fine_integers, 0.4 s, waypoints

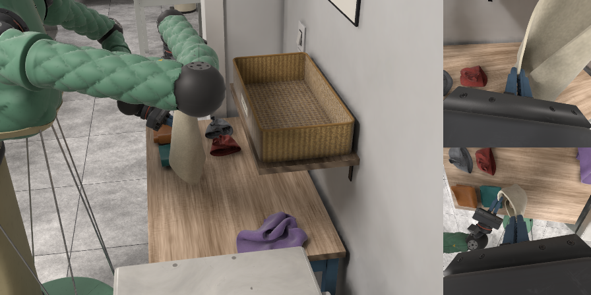R 540 22 1150, 7 6 -100, 34 -94 -4, 3. L 543 108 959, 86 -36 -36, -40 -91 -7, 4. Base. Camera 495 -1550 1871, 9 85 -52, 99 -12 -3
54009,2208,114961,-30412,-5379,-1169,301,54265,10834,95874,23837,-5624,16661,408,0,0,0

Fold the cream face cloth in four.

53352,230,114682,-29239,-7611,-1973,0,53969,11128,97685,24237,-8092,15065,647,-4,-4,2
